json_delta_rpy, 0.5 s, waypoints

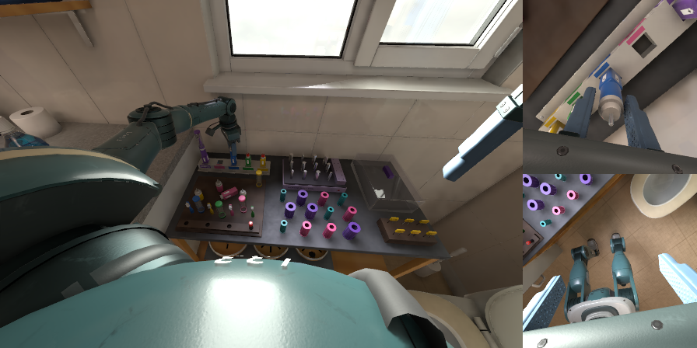R 328 -129 468, 0 0 -100, 0 -100 0, 110. L 555 482 100, 0 0 -100, 52 85 0, 34. Base. Head 32 47. Camera 97 42 604, 58 36 -73, 53 -85 0

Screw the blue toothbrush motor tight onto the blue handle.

{"left": {"position": {"x": -0.2, "y": 0.4, "z": 0.2}, "rotation": {"roll": 0.4, "pitch": 0.3, "yaw": -18.9}, "grip": 0.18}, "base": {"forward": 0.2, "left": 0.0, "turn_left": 0.0}}
